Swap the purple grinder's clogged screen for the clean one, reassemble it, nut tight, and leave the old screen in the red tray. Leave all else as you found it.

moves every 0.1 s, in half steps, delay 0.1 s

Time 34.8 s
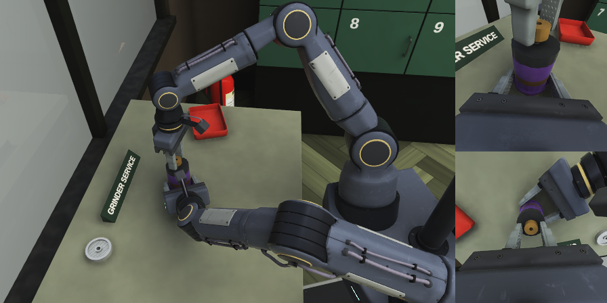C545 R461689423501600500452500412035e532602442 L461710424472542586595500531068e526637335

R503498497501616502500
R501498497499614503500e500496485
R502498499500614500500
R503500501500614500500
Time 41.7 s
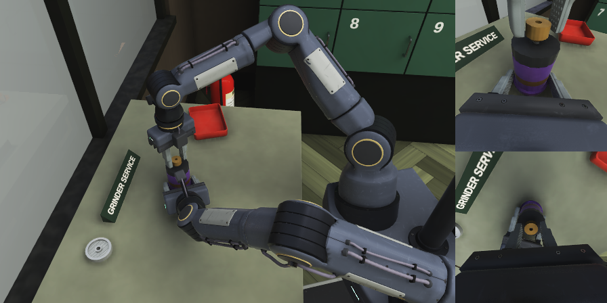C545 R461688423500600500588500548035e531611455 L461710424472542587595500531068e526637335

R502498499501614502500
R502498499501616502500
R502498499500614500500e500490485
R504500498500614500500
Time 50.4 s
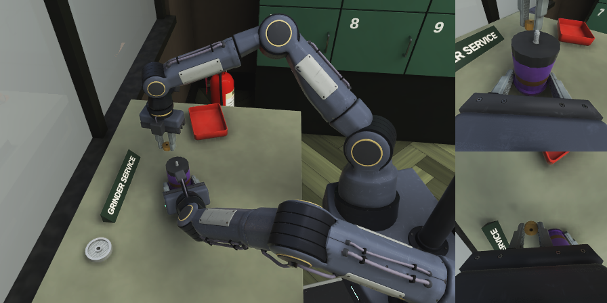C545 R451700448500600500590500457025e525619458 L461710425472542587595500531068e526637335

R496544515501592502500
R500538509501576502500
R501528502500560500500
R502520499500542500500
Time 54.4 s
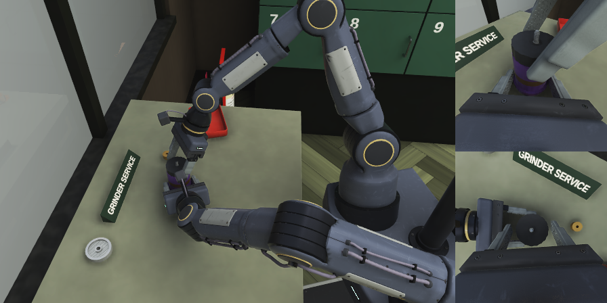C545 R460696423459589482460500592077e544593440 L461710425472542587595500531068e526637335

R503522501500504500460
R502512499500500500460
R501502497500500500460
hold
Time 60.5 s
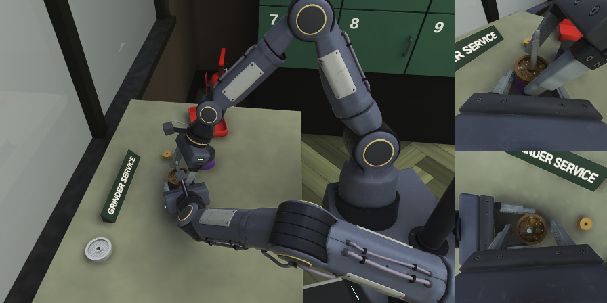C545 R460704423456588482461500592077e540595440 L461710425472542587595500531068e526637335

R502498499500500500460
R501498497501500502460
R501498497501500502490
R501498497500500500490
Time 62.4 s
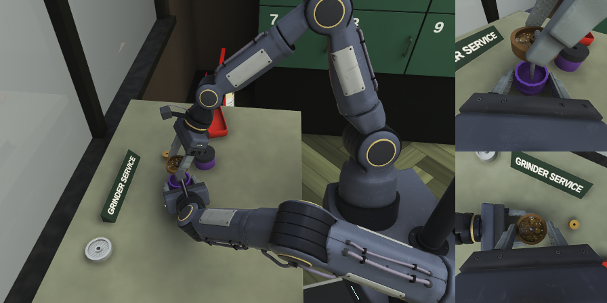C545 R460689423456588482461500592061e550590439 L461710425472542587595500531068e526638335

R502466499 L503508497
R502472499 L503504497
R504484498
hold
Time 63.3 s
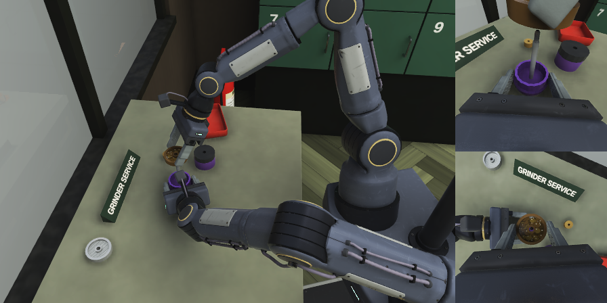C545 R461681424456588482463500593061e554588439 L461710425472541587595500531068e526637335

R520494574500518500500
R527506595500524500500
R528518603500526500500
R529526605500528500500
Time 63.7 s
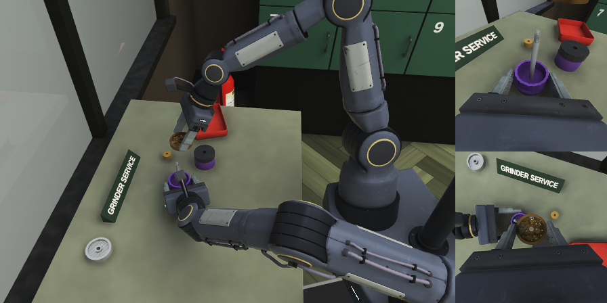C545 R465681439454588489476500597061e559588441 L461710425472542587595500531068e526638335

R530532607500528500500
R529534601500526500500
R530536603502528499500
R529538601503528501500e485514524
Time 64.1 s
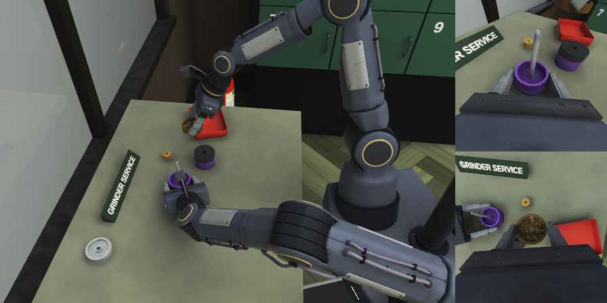C545 R471688462453588497496501600061e558589444 L461710424472542587595500531068e526637335

R527538600501526502500
R526536593500524500500
R525532581500522500500
R520524559502518499500
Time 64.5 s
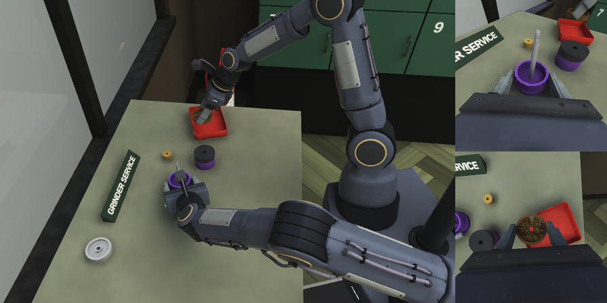C545 R476696482453588506515501599061e554593450 L461710424472542587595500531068e526637335

R512514536502510499500
R506506515500506500500
R504500505
hold
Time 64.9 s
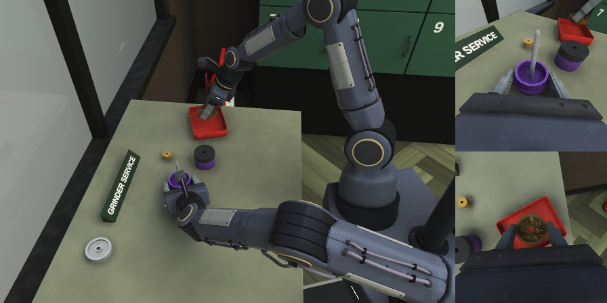C545 R478699489454588510522500598061e553594451 L461710424472542587595500531068e526637335

hold
R505510496
R506522493
R506536493
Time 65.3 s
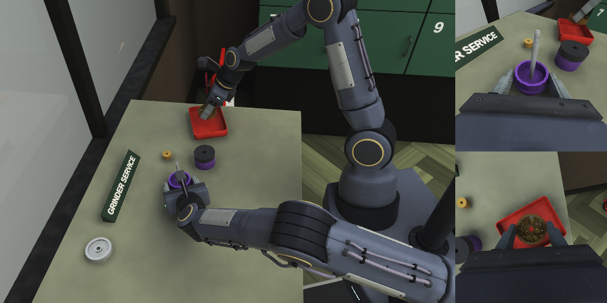C545 R478701489454588510522500598061e552594452 L461710424472542587595500531068e526637335

R505542496
R504536498
R504524498 L502504499
hold
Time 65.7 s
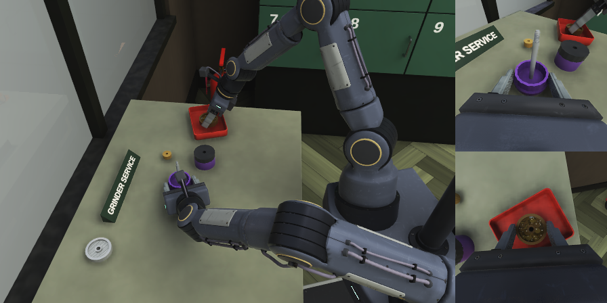C545 R479709489454588510522501598061e549598455 L461710424472542587595500530068e526637335

R502502499
hold
hold
R501500497500500500512
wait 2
R502500499
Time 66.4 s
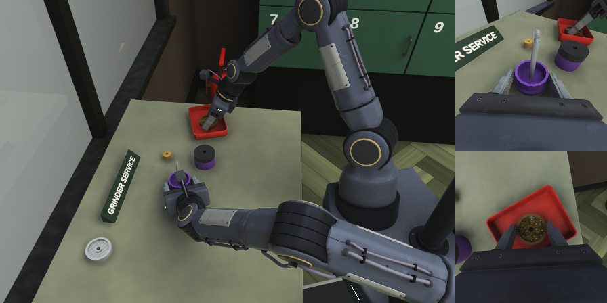C545 R479710489454588510522500598061e549598455 L461710424472542587595500530068e526638335

hold
hold
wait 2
R502496499
R502494499
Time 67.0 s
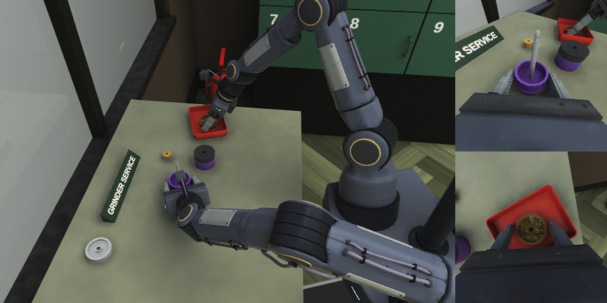C545 R479710489454588510522500598073e549598455 L461710424472542587595500530068e526637335

R502492499
hold
hold
hold
R502486499
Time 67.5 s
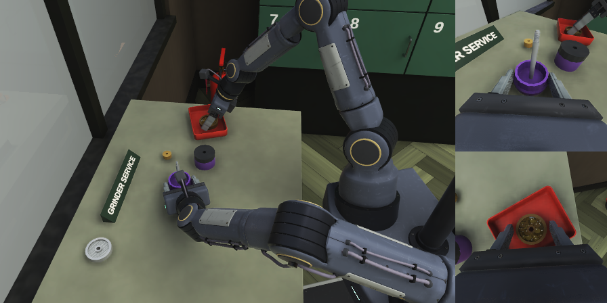C545 R479709489454588510522500598073e549598455 L461710424472542587595500530068e526638335

R501470497
R499448494501496502500
R495430485500492500500
R482420464500490500500
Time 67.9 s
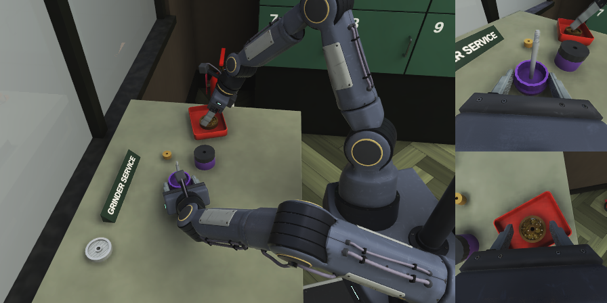C545 R478699487453588509519500598073e553593451 L461710425472542587595500530068e526638335

R470424441500488500500
R462434425500484500500
R458444416500484500511
R453452409500484500500
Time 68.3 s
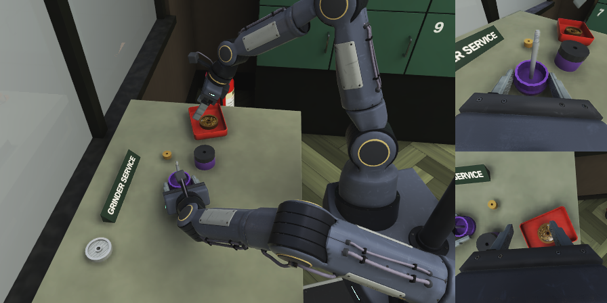C545 R470686473453588504509500600073e557589444 L461710425472542587595500531068e526638335

R453462409500486500500
R453468405500484500500
R451472404500484500500e481502487
R451476404500484500500
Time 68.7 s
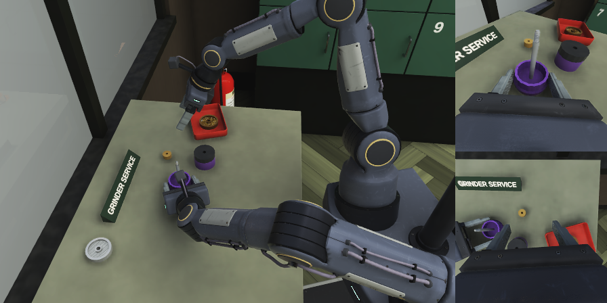C545 R460679454453588499498500600084e555588441 L461710425472542587595500531068e526638335

R451478404500486500500
R452484401500484500500
R451488399500484500500
R451492404500484500500e455512457
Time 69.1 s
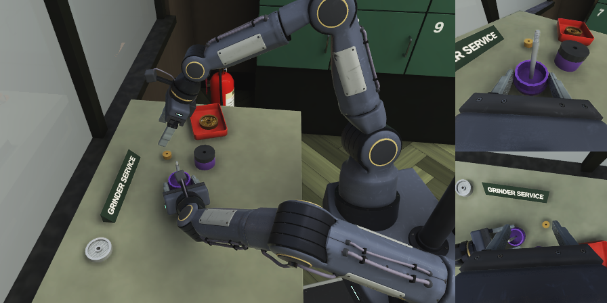C545 R449676434454588494487500599084e547590435 L461710424472542587595500531068e526637335

R450494402498484501500e452512440
R450498402499484503500e451516434
R452502401501484502500
R452508401500486500500
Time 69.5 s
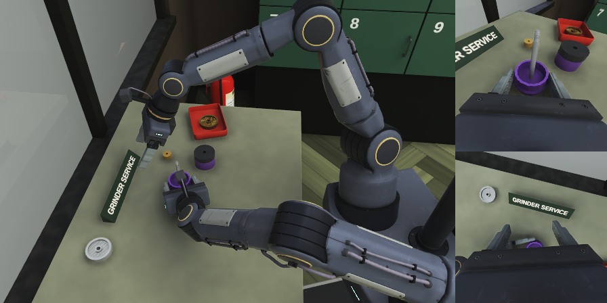C545 R438676413454588489476500597084e537593423 L461710424472542587595500531068e526638335

R450512402500486500500
R450516402500484500500
R453522405501484502500
R453530405499484503500
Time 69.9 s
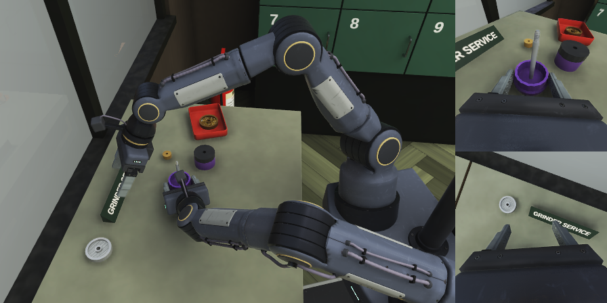C545 R427679393456589484465500594084e526601413 L461710424472542587595500531068e526637335

R457538412499484503500
R459552418500484500500
R465564426500486500500
R473572444500486500500
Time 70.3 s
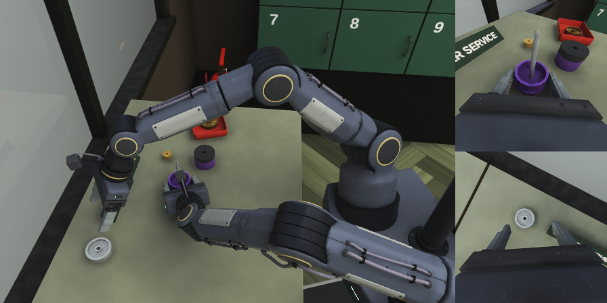C545 R418690376459589479455500589084e516613405 L461710424472542587595500531068e526637335

R483574462499488503500
R490558478499490503500
R497538488500494500500
R500516496
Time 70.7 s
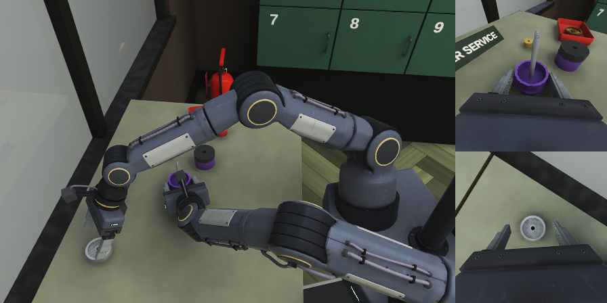C545 R415703370460588476449500586084e510622402 L461710424472542587595500531068e526637335

hold
hold
hold
R501506502
R501516502
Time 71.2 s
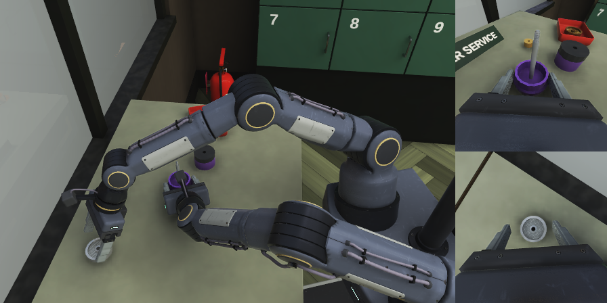C545 R415703370460588476449500586084e510623402 L461710424472542587595500531068e526637335

R502524504
R502526504
R501524502
R500516500
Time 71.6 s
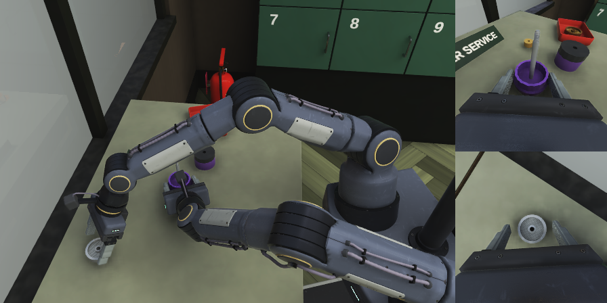C545 R415709371460589476449500586084e508625402 L461710424472542587595500531068e526637335

R502508499
hold
hold
R502498499500500500460
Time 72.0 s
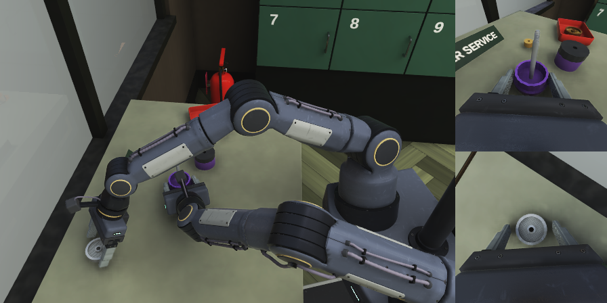C545 R415711371460588476449500586084e508626402 L461710424472542587595500530068e526637335

R502498499500500500460
R502498499500500500460
R502498499500500500460
R503498501500500500460
R503498501501500502490
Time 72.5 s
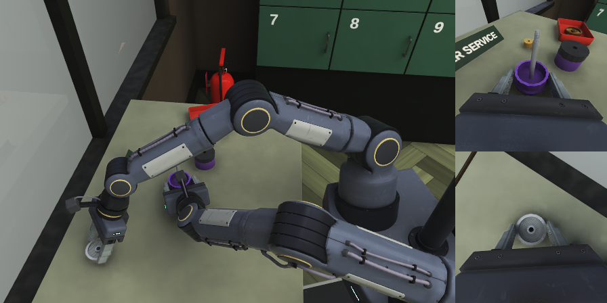C545 R415711371460589476449500586060e508626402 L461710424472542587595500530068e526637335

R502498499501500502490
R502498499500500500490
hold
hold
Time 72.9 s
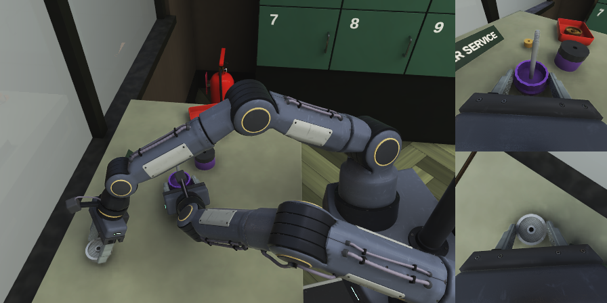C545 R415711371460588476449500586060e508626402 L461710424472542587595500530068e526637335

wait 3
R502486499
R503472503
R507448512
R511428526500504500500
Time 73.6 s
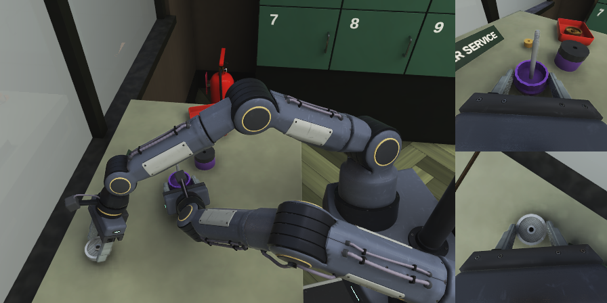C545 R415707371460588476449500586060e510623403 L461710424472542587595500530068e526637335

R519418542
R527420556500504500500
R534426568500504500500
R541434574500506500500
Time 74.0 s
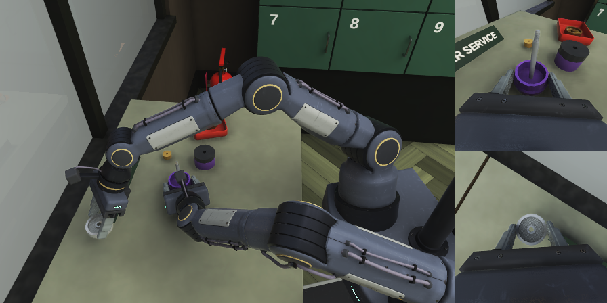C545 R419691381459588477451500587060e517610410 L461710424472542587595500530068e526637335

R546446578e546448554
R552454582500504500500e548452555
R555460585500506500500e552456553
R560468581
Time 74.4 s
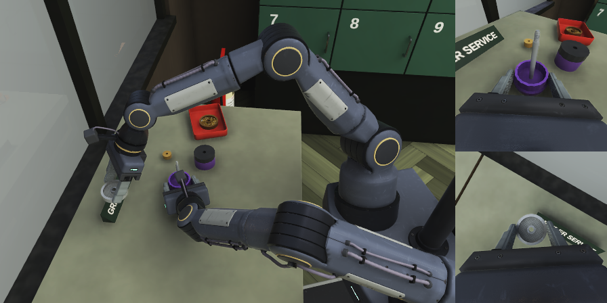C545 R429680398458588478454500589060e528599421 L461710424472542587595500531068e526637335

R567478582502504499500
R572488578501504497500
R577500571499506498500
R581510560500506500500
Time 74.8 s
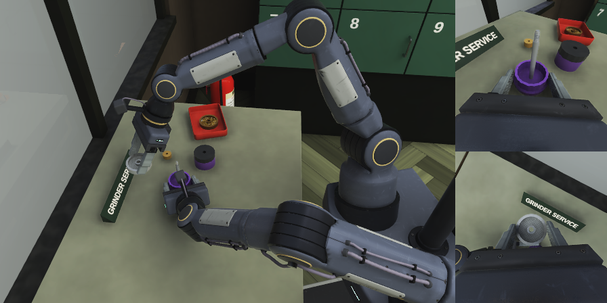C545 R443676415457588480457500590060e541592431 L461710424472542587595500531068e526638335

R580524543500506500500
R571532523
R549530507502504499500
R529520500
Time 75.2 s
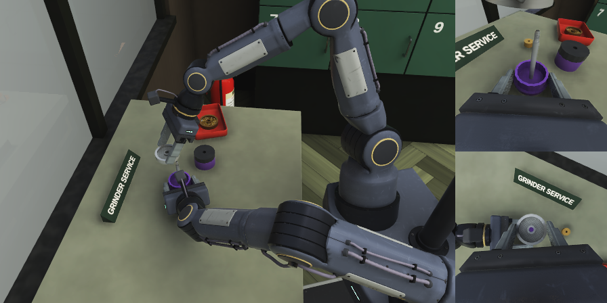C545 R458682423457588481460500592060e551589435 L461710424472542587595500531068e526638335

R514510496
R506502499
hold
hold
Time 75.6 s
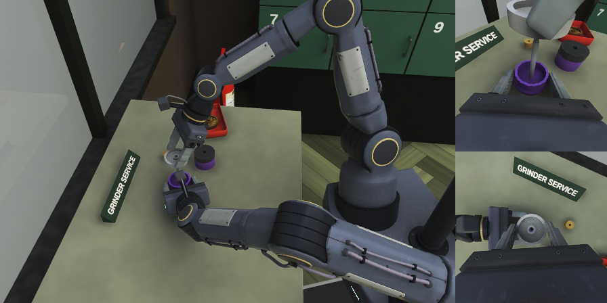C545 R460684423457588482461500592060e551588435 L461710424472542587595500531068e526638335

R501504497
R501512497
R502516499
R502518499
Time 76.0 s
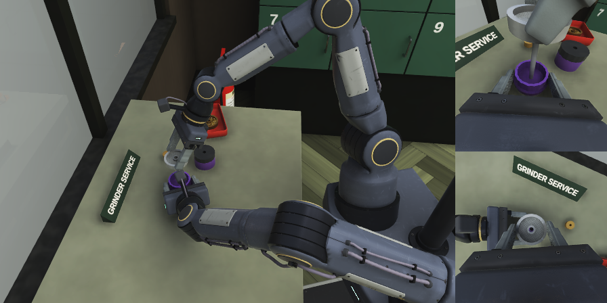C545 R460686423457588482461500592060e550589435 L461710424472542587595500531068e526638335

R502528499
R503540497
R504546498
R504548498
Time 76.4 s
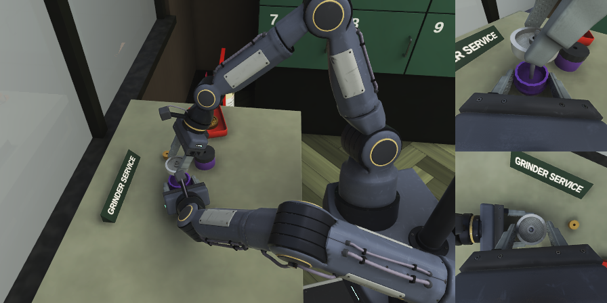C545 R460694423457588482461500592060e545591435 L461710424472541587595500531068e526638335

R502546499
R501540497
R502530499
R502520499
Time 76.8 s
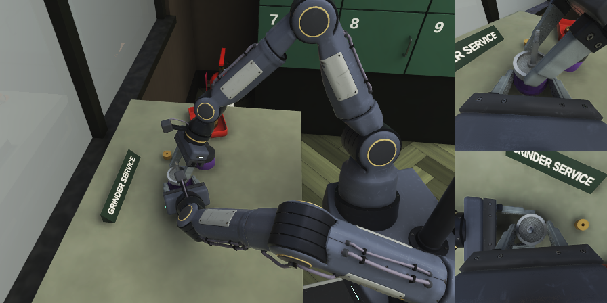C545 R460703423457588482461500592060e540594436 L461710424472541587595500531068e526638335

hold
hold
R502502499500500500517
hold
hold
